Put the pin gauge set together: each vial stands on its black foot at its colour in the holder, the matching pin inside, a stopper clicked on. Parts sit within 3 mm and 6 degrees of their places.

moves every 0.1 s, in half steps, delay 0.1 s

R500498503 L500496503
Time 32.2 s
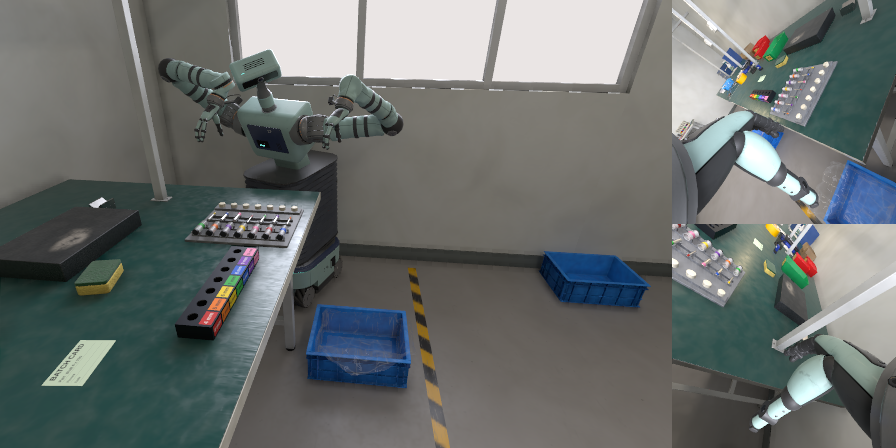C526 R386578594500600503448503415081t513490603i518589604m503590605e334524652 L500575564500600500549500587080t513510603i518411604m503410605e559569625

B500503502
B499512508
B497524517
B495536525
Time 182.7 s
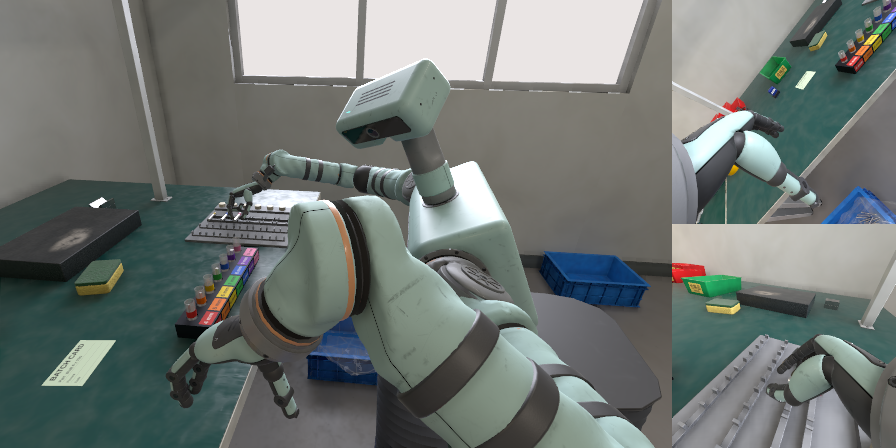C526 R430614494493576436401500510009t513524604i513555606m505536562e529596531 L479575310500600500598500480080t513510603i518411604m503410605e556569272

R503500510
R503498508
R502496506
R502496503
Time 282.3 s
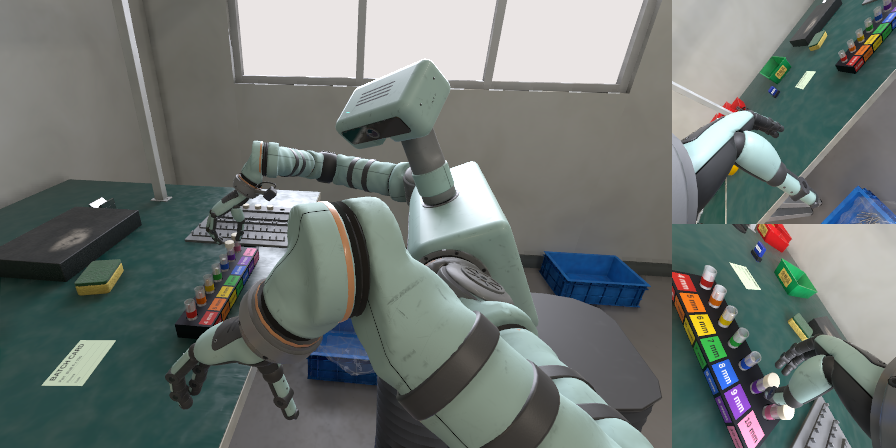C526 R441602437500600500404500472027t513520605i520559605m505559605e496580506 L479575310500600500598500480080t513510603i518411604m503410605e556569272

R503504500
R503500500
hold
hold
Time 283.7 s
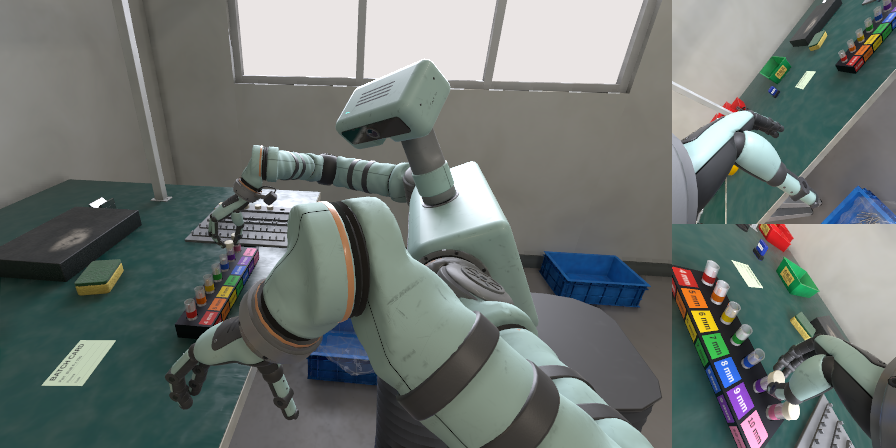C526 R440603436500600500404500472014t513526604i520553605m506553605e496580506 L479575310500600500598500480080t513510603i518411604m503410605e556569272

hold
hold
hold
hold
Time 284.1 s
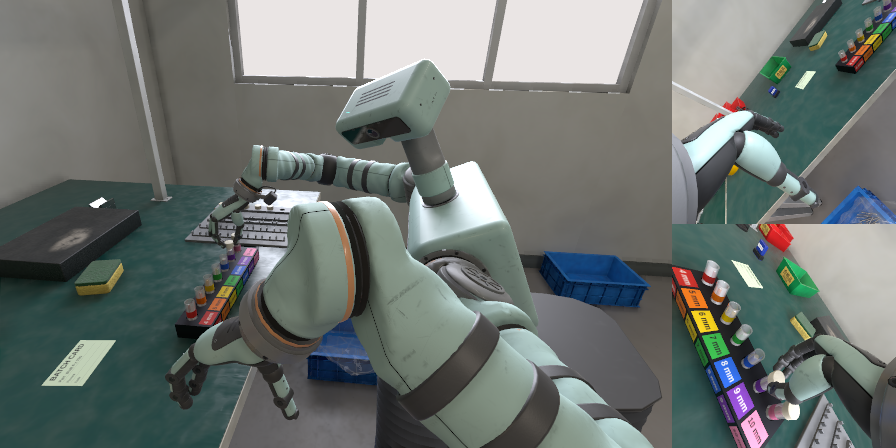C526 R440603436500600500404500472014t513526604i520552605m505553605e496580506 L479575310500600500598500480080t513510603i518411604m503410605e556569272

R502504503t502519493i498490497m500490496
R504510502t502523491i498488496m500489495
R503516500m500488495
R501524502
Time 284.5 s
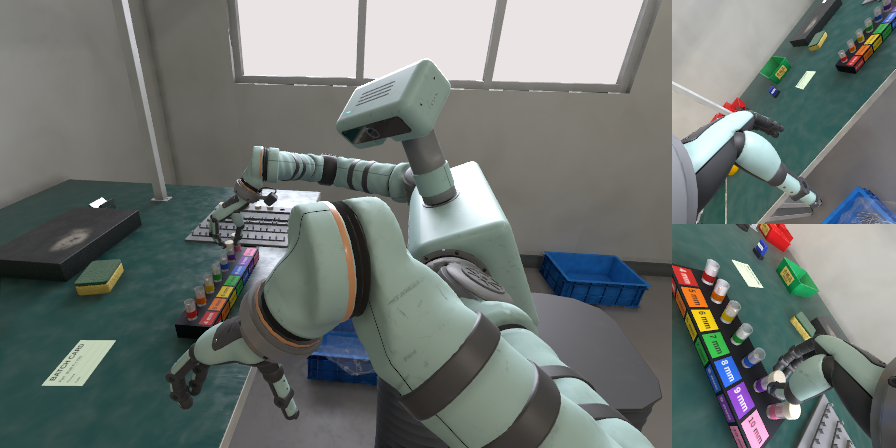C526 R441604437500600500404500472013t513526604i520552605m505552605e497581507 L479575310500600500598500480080t513510603i518411604m503410605e556569272

R501524502499500498500t502523491
hold
R500510503
R500500503
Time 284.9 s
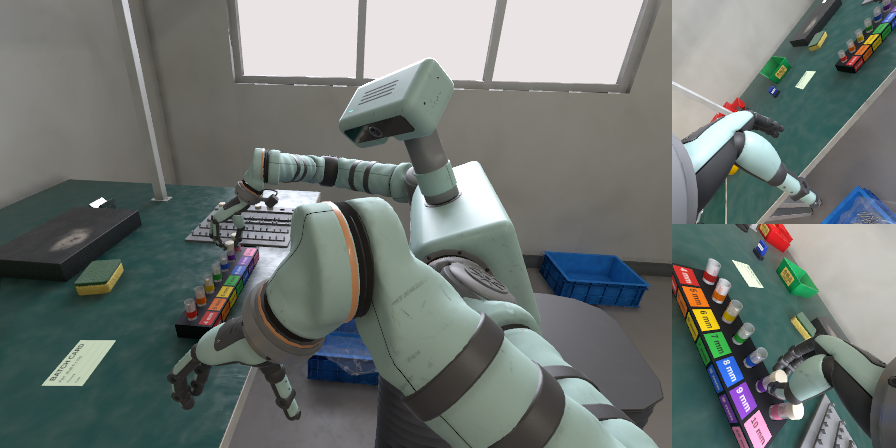C526 R441604436499600500404499472012t513526604i520551605m506552604e497582507 L480575310500600500598500480080t513510603i518411604m503410605e556569272

R501494502
R504492502
hold
hold
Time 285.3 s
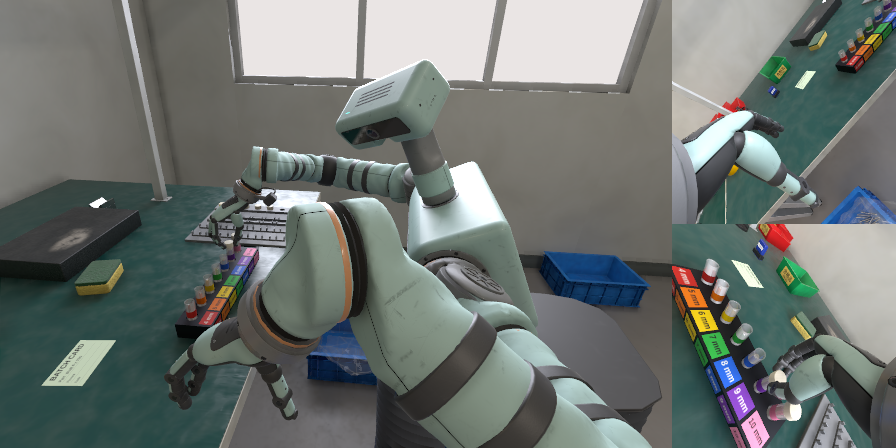C526 R440604437500600500404500472013t513526604i520551605m506552605e497581507 L479575310500600500598500480080t513510603i518411604m503410605e556569272

R503494500
hold
hold
hold
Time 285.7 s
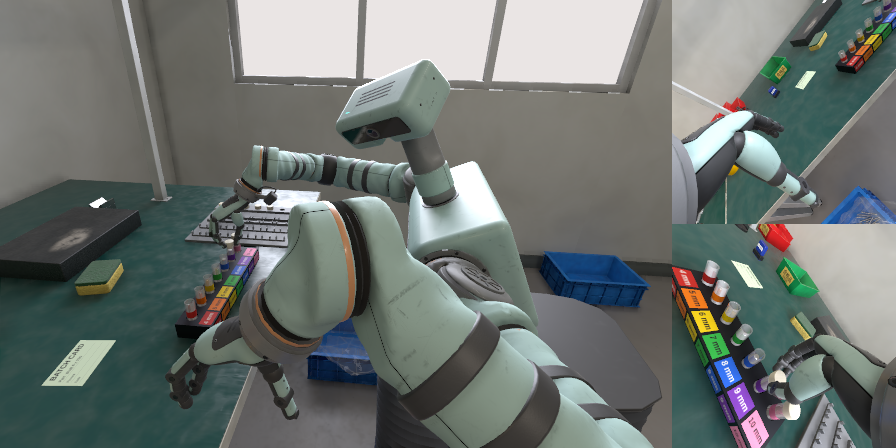C526 R441603437500600500404500472013t513526604i520551605m506552605e497580507 L479575310500600500598500480080t513510603i518411604m503410605e556569272

R503492500t502521492i498491497m499490496
R503486500t502519493i498492497m499491496
R502488503t501517494
Rt501516495i499493498m500492497
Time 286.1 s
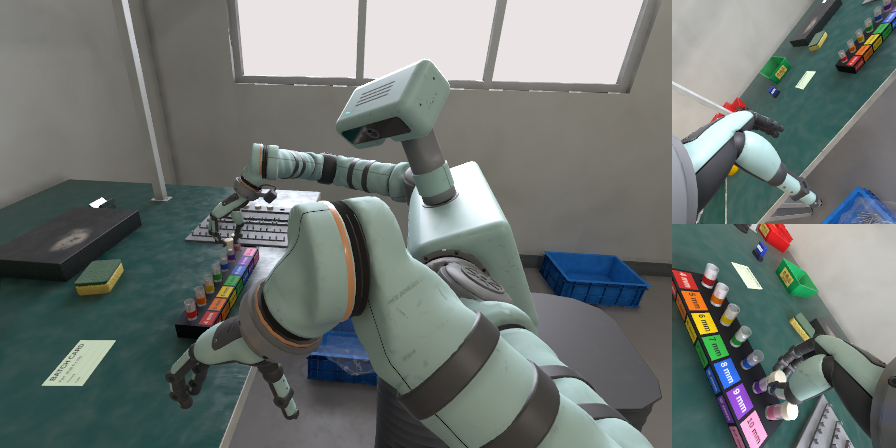C526 R441602437500600500404500472013t513526604i520551605m505552605e497579507 L479575310500600500598500480080t513510603i518411604m503410605e556569272

hold
Rt501515495
R503496500
R503492500t501514496i498494498m499493497
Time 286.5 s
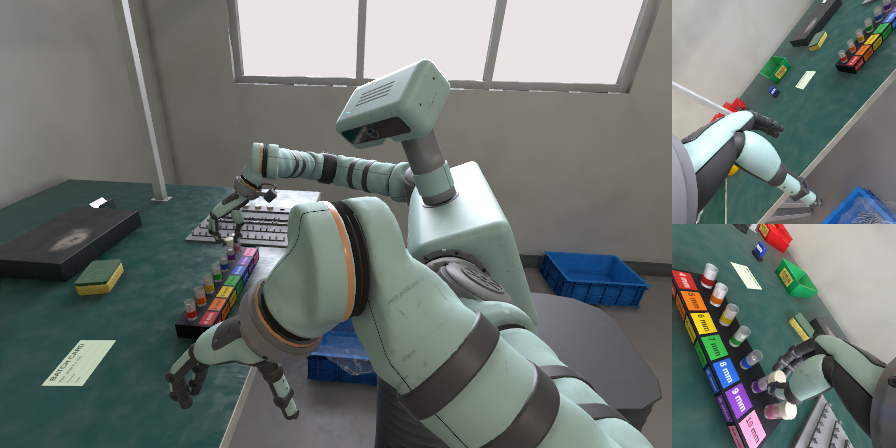C526 R441602437500600500404500472013t513526604i521551605m506552605e497579507 L479575310500600500598500480080t513510603i518411604m503410605e556569272

R502490499
R501490502
R501492502
hold
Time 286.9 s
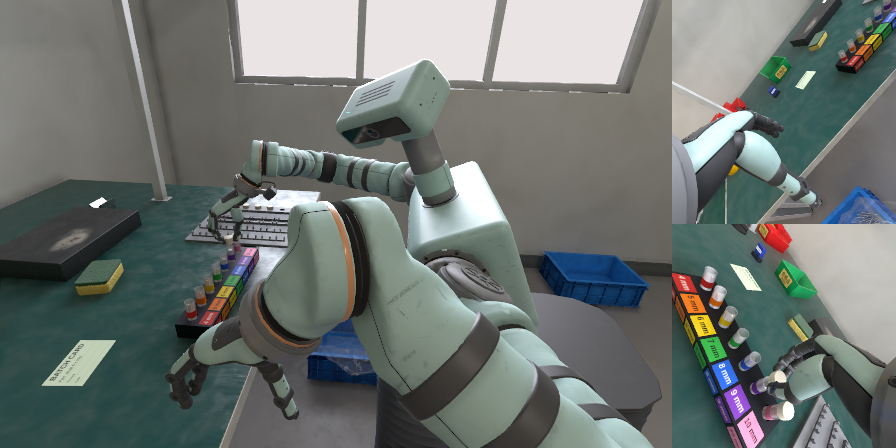C526 R440600437500600500404500472014t513526605i520552605m505552605e496578506 L479575310500600500598500480080t513510603i518411604m503410605e556569272

hold
hold
R504502499500502500500t501521492i499490496m500490495
R507508500500502497500t502526489i498488495m500487494
R506510501i498488495
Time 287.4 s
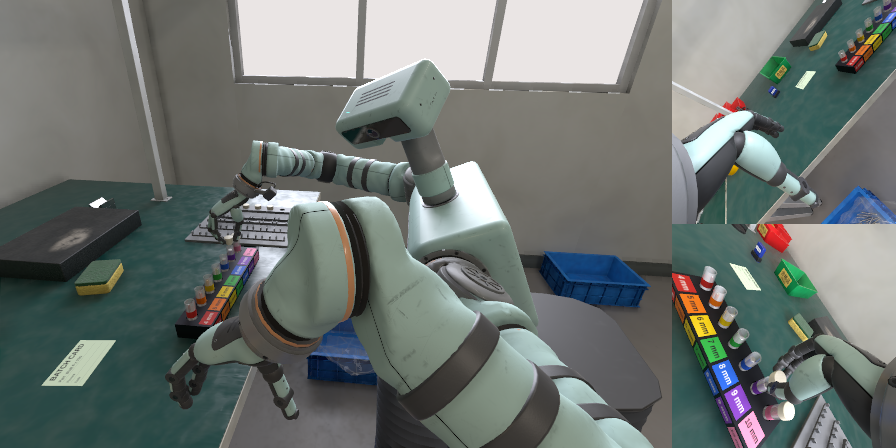C526 R441601436500600500404500473013t513526605i520551605m505552605e496578506 L479575310500600500598500480080t513510603i518411604m503410605e556569272

R503510500t502527489i498488496m500487494
R501514502
R501518502
R501528502
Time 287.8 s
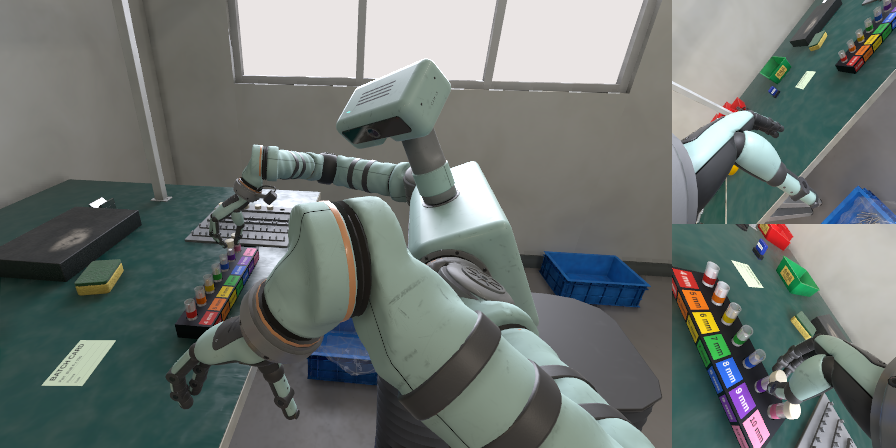C526 R441603436501600500404501473012t513526604i521550605m506552605e496580506 L480575310500600500598500480080t513510603i518411604m503410605e556569272

R501534502
R502528503
R501510504m499484493
R501494504
